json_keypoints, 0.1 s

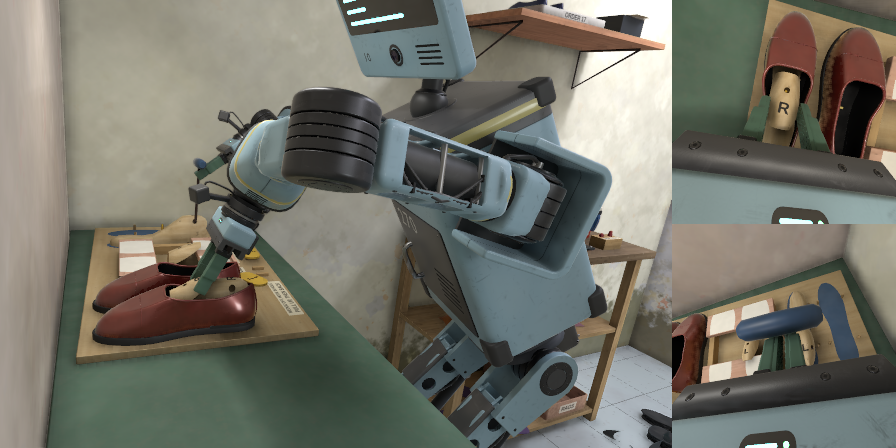R 549 -357 199, 77 20 -60, 20 -98 -7, 5. L 520 85 99, 46 9 -88, 20 -98 0, 35. Base. Camera 485 849 423, -23 -94 -26, -97 21 11
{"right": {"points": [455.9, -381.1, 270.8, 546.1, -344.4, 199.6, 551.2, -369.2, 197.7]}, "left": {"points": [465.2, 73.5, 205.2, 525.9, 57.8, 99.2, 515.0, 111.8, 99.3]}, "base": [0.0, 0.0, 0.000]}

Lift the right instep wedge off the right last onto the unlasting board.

{"right": {"points": [456.3, -381.1, 270.3, 546.7, -347.2, 198.4, 550.7, -366.7, 197.0]}, "left": {"points": [465.1, 73.4, 208.1, 522.4, 75.0, 102.2, 518.4, 94.6, 102.3]}, "base": [0.0, 0.1, 0.000]}
